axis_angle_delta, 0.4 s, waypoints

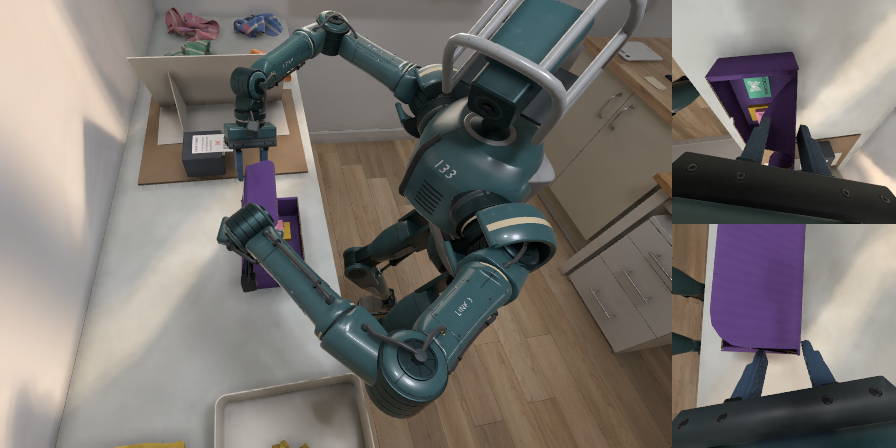R 503 -105 177, 5 43 -90, 94 29 19, 45. L 500 94 177, 8 -43 -90, 96 -22 18, 36. Base. Camera 432 497 815, -15 -57 -81, -99 12 10

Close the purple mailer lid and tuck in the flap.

right position: -3.0 0.4 -2.0; rotation: -0.05 -1.00 -0.02 14.1; gripper: 4.5
left position: -3.1 -0.6 -2.0; rotation: 0.14 -0.99 0.02 13.9
